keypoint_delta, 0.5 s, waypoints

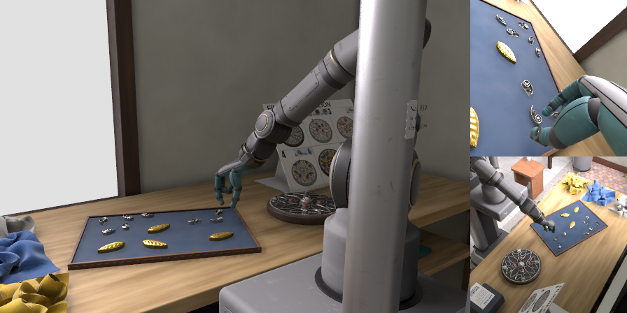R -19 306 925, -6 100 -5, -79 -1 61, 11, tips 12 23 105, 12 56 105, 6 37 62. Base. Camera 373, 0 21 98, 100 0 0

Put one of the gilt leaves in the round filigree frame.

R360513471482499489490498509t500500500i500500500m500500500 B500500500
